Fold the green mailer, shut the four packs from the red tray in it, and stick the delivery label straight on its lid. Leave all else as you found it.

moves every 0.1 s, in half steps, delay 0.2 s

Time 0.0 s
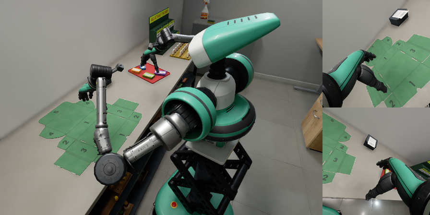C538 R491623492500600499422500563096t515488623i521606624m504606625r487607622l472604602e576598528 L435629417500600500579500438096t515512623i521394624m504394625r488393622l472396602e469629334

hold
R502492499 L502492499
R502476499e503482495 L502476499e503476497
R502458499501500502500e506464492 L502460499e506454494
R501450497e510452491 L501452497501500502500e510444493
R503466497e506462492 L502464499e507456496
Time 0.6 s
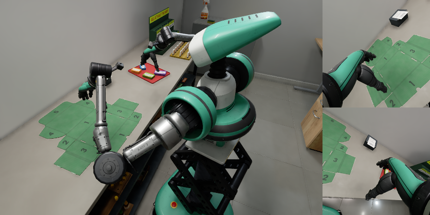C538 R491618492499600499422500563096t515488623i521606624m504606625r487607622l472604602e576595527 L435624417500600500579500438096t515512623i521394624m504394625r488393622l472396602e469624334

R500480500499500498500e503476495 L500480500e504472499
R497498503 L497496503499500498500e501490502
hold
hold
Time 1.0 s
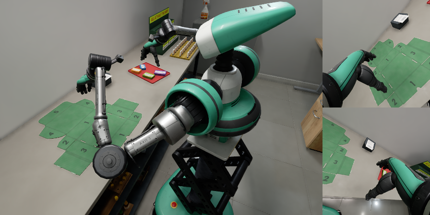C538 R491614491500600499422500563096t515488623i521606624m504606625r487607622l472604602e577589526 L435619416500600500579500438096t515512623i521394624m504394625r488393622l472396602e471618333

hold
R502496499
B499502502
B497509510
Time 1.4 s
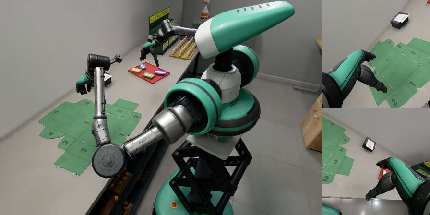C538 R491614492500600499422500563096t515488623i521606624m504606625r487607622l472604602e577589526 L435619417500600500579500438096t515512623i521394624m504394625r488393622l472396602e470618333

B494519523
B491529535
B488537544
B486542550
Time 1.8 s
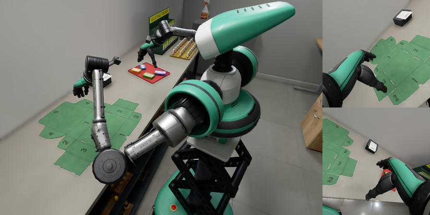C538 R484614482500600498419501558096t515488623i521606624m504606625r487607622l472604602e568589520 L432619404500600499582499443096t515512623i521394624m504394625r488393622l472396602e472618321

B485544553
B486542551
B488537545
B490530536
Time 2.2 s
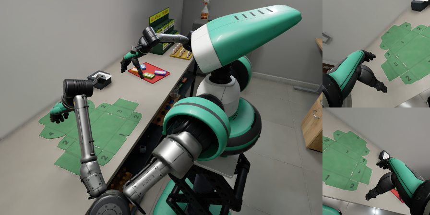C538 R468614448500600499411500545096t515488623i521606624m504606625r487607622l472604602e545589500 L428619363501600500589500455096t515512623i521394624m504394625r488393622l472396602e480618290

B493521525
B497510513
hold
hold
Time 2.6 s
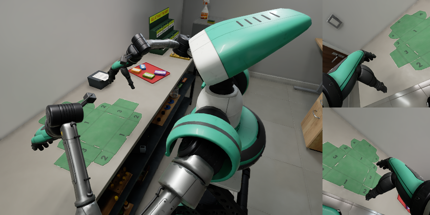C538 R461614430500600500408500538096t515488623i521606624m504606625r487607622l472604602e535589488 L429619342500600501593500462096t515512623i521394624m504394625r488393622l472396602e487618273

hold
hold
hold
hold
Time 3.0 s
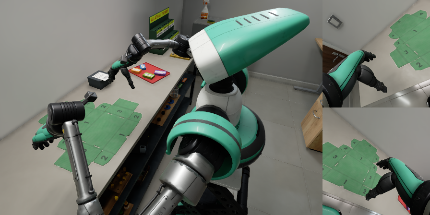C538 R462614432500600499408500538096t515488623i521606624m504606625r487607622l472604602e535589489 L429619345500600500593500462096t515512623i521394624m504394625r488393622l472396602e486618274

hold
hold
hold
hold
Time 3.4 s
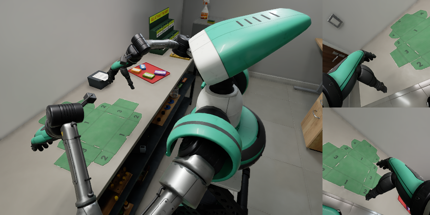C538 R462614432500600499408500538096t515488623i521606624m504606625r487607622l472604602e535589489 L429619344500600500593500462096t515512623i521394624m504394625r488393622l472396602e486618274

E495502
E474510
E443522
E408534
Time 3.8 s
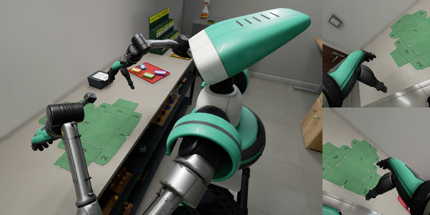C538 R462614431500600499408500538096t515488623i521606624m504606625r487607622l472604602e535589489 L429619344500600500593500462096t515512623i521394624m504394625r488393622l472396602e486618274

E384544
E376547
E386543
E413533
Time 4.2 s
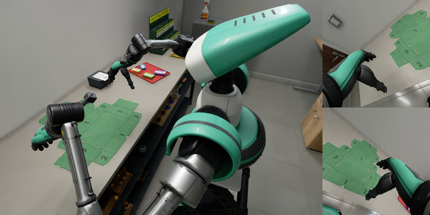C538 R462614432500600499408500538096t515488623i521606624m504606625r487607622l472604602e535589489 L429619344500600500593500462096t515512623i521394624m504394625r488393622l472396602e486618274

hold
hold
hold
hold
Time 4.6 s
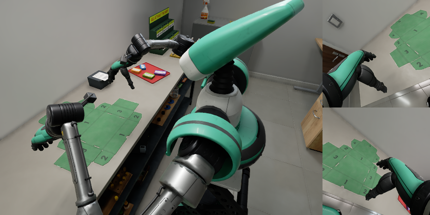C538 R462614432500600499408500538096t515488623i521606624m504606625r487607622l472604602e535589489 L429619344500600500593500462096t515512623i521394624m504394625r488393622l472396602e486618274

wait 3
L500500500
L499504501499506499500
L496514507499514496500
L491526514500526494500
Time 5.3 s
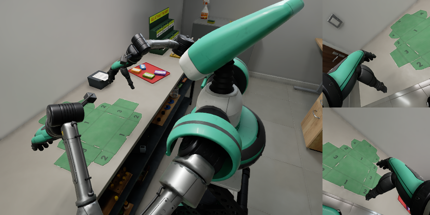C538 R462614432500600499408500538096t515488623i521606624m504606625r487607622l472604602e535589489 L429619344501600500592499461096t515512623i521394624m504394625r488393622l472396602e486618274

L487540518502538493500
L482550522503546492500
L478558526506554494500
L477564530509558497500e498526516
